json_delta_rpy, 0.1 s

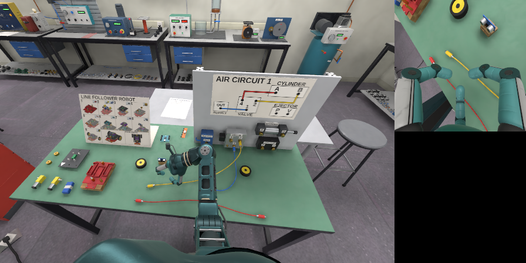R 284 403 96, -30 43 -85, 71 -50 -50, 35, tips 0 -26 136, 22 13 137, -22 13 137. Base. Head 41 46. Camera 91 52 772, 53 45 -72, 65 -76 0

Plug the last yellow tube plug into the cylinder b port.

{"arm": {"position": {"x": -11.5, "y": 8.3, "z": -8.4}, "rotation": {"roll": -0.5, "pitch": 2.5, "yaw": -0.1}}}
